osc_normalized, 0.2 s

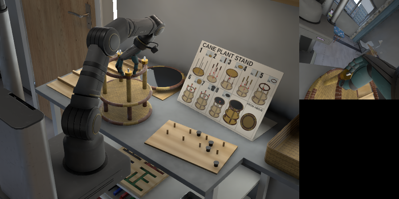R 438 177 244, 0 0 -100, -78 63 0, 34, tips 13 16 105, 18 62 106, 3 63 105. Base. Camera -543 -833 1005, 62 57 -53, 68 -74 1

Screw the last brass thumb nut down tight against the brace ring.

[-0.001, -0.001, 0.005, 0.001, -0.002, 0.033, 0.14, 0.000, 0.000, 0.000, 0.000, 0.000, 0.000, 0.000, 0.000, 0.000, 0.000, 0.000, 0.000]
